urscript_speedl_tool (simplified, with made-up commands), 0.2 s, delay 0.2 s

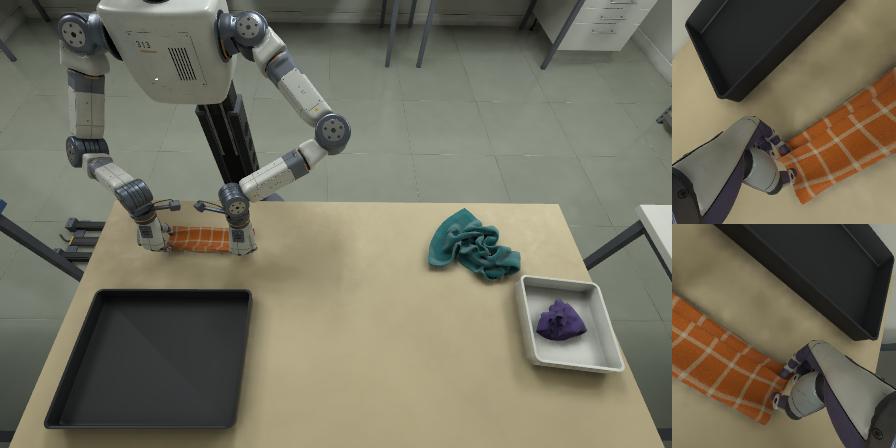R -517 963 549, 2 91 42, -4 42 -90, 14, tips 15 27 124, 15 67 125, 6 44 74, -10 41 66, -22 39 60. L -277 963 539, 2 91 42, 4 -42 90, 14, tips 15 -27 125, 15 -67 125, 6 -44 74, -10 -40 66, -21 -39 59. Base. Camera 992, 1 84 54, 100 -2 0

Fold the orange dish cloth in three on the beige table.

right: speedl(in_tool([-0.002, 0.003, 0.010, -0.55, -0.02, 0.01]), a=5)
right: rq_move(228)
right: set_thumb([0.000, 0.000, 0.000])
right: set_index([0.001, -0.006, 0.000])
right: set_middle([0.000, 0.000, 0.000])
right: set_ring([0.000, -0.005, 0.003])
right: set_little([0.000, 0.000, 0.000])
left: speedl(in_tool([0.002, -0.005, 0.009, 0.59, -0.01, -0.01]), a=5)
left: rq_move(225)
left: set_thumb([0.004, -0.010, 0.000])
left: set_index([0.000, 0.000, 0.000])
left: set_middle([0.000, 0.000, 0.000])
left: set_ring([0.000, 0.000, 0.000])
left: set_little([0.000, 0.000, 0.000])
set_base([0.000, 0.000, 0.00])
